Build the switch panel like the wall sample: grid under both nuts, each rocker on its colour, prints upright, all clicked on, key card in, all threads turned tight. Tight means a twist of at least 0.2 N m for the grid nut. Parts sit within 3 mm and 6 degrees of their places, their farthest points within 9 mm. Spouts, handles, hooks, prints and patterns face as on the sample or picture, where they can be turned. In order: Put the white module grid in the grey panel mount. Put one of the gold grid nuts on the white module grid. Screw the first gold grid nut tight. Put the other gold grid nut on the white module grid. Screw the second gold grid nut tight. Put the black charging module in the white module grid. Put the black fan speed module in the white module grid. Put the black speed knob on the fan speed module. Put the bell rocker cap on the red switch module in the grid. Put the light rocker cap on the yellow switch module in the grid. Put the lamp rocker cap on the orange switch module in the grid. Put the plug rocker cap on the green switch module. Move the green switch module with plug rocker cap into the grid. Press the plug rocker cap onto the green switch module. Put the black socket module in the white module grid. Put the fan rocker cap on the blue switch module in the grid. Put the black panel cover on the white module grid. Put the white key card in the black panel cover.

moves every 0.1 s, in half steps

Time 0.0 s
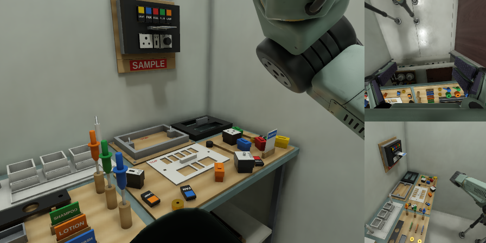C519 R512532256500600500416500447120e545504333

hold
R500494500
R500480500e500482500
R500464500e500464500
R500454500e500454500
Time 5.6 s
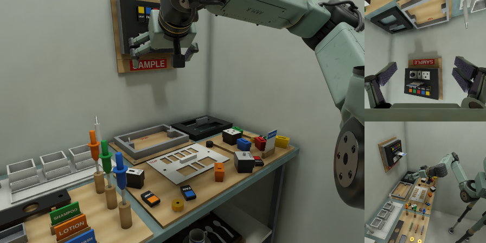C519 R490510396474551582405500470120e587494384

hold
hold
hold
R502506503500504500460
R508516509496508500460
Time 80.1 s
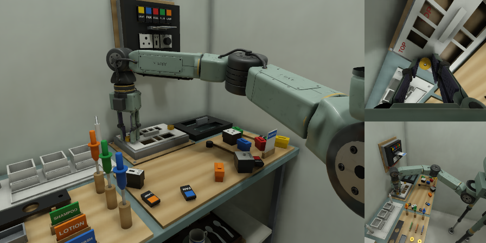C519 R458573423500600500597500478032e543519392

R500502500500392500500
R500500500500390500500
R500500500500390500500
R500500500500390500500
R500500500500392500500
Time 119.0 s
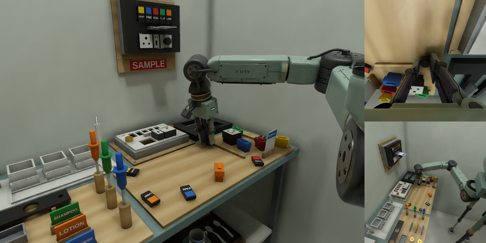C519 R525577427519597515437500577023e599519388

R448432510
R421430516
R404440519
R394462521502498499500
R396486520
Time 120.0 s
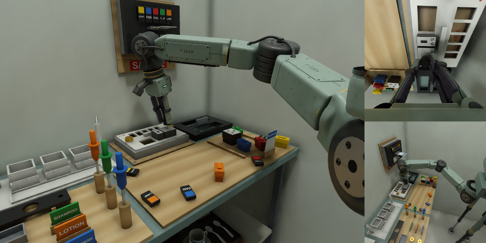C519 R488561434519597515435500576023e561512393

hold
hold
hold
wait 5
R500504500500502500500
R500508500500504500500
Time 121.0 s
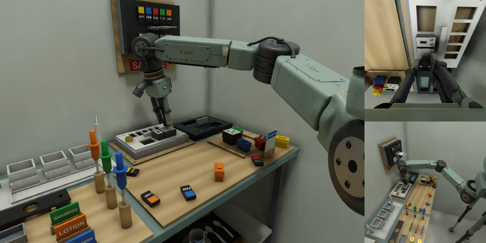C519 R488562434519597515436500577023e561512393

R500510500
R500510500
R500508500
R500506500
R500504500
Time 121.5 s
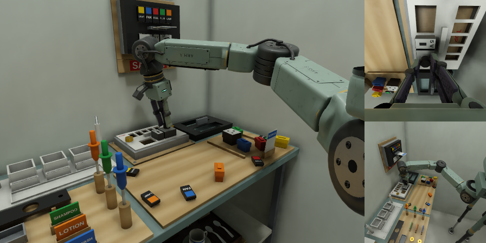C519 R488564434519597515437500577023e561513393

hold
hold
R500502500
R500508500
R501516502
R501522502498500501500
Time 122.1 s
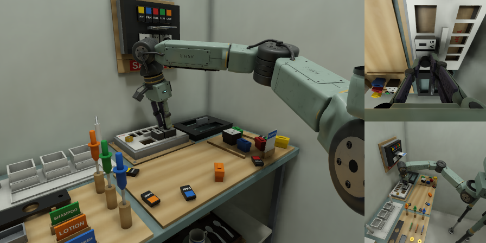C519 R488565434519597515437500577023e561514394

R501528502
R501532502
R501532502496500500500
R501534502
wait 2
R501524502497500499500
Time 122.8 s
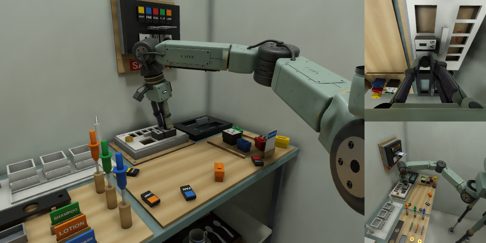C519 R488565434518597515437500578023e561514394

R501514502
R500508500500500500500
R500504500
R500500500
R500498500500500500510
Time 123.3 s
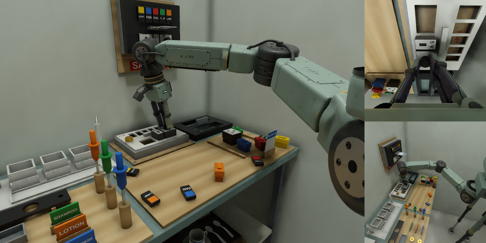C519 R488565434519597515437500578023e561514394

R500498500500500500506
hold
hold
hold
hold
R500486500
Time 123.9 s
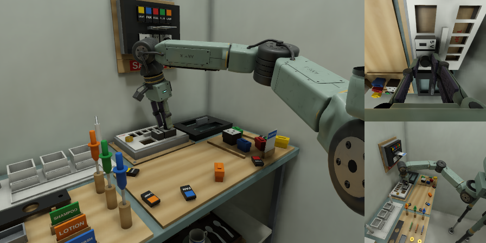C519 R488565434519597515437500578029e561514394

R505474497500498500500
R522474487500492500500
R544482476500484500507
R569488464500474500500
R591496454498466501500e620504487
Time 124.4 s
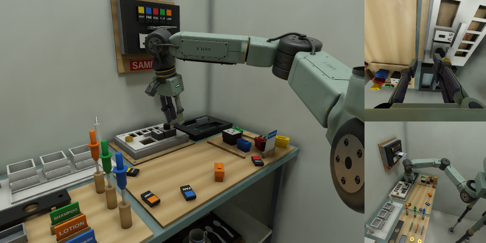C519 R500560428516597518426500567036e573510392

R605500445498462501500
R608502443498460501500
R605500443496460500500
R605500443495460499500e622498442
R605502443497460499500e620490427
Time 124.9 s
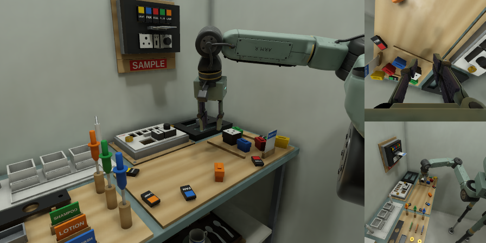C519 R529560412507597522406499535036e608512382

R605506443497460499500e617506419
R607522444496460500500
R605542445495462499500
R590558452496466498500
R572564460497472499500
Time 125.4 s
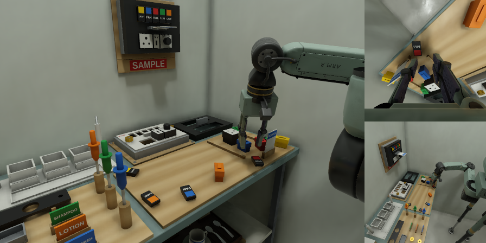C519 R555569398500598521400500501036e638521358

R542548477497484499500
R520530491499494498500
R505514497
hold
R500500500
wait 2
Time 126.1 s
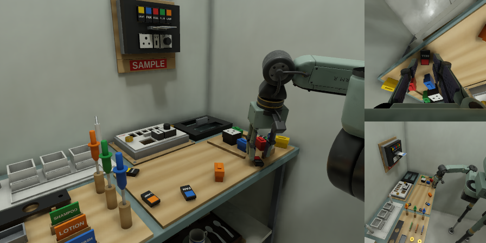C519 R559575396499598521400500497036e643527352

R500510500
R500520500500502500500
R500524500500504500500
R500522500
R500514500
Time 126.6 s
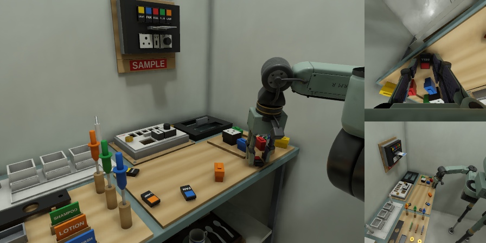C519 R559580396500598521400500498036e643529352

hold
hold
R500498500500500500479
hold
R500500500
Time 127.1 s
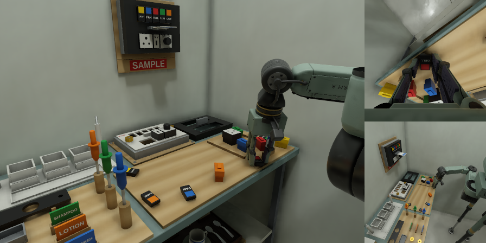C519 R559580396500598521400500498028e643529352

hold
hold
hold
hold
hold
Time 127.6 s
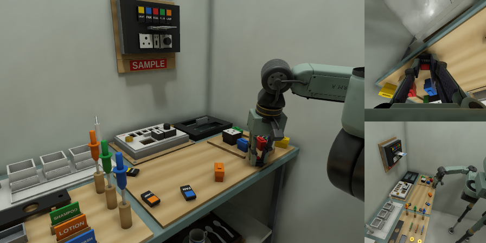C519 R559580396500598521400500498023e643529352

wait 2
R500488500
R500474500
R500448500
R500428500
R502418503
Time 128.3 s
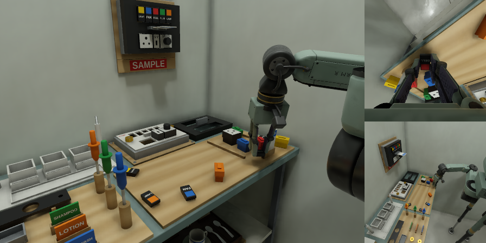C519 R559570396500598521400500498023e642524352

R504422511500498500500
R513442534500494500500
R524464560500490500500
R533484583500486500500
R536498593500484500500
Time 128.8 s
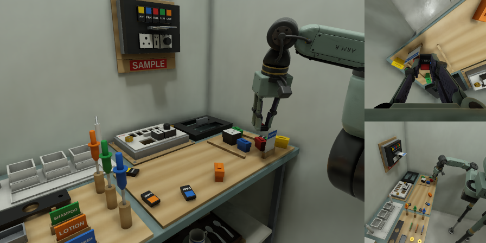C519 R563556408498598520400500491023e641520353

R534512585502486499500
R526526564502490499500
R514544536502494499500
R505554513
R500544504
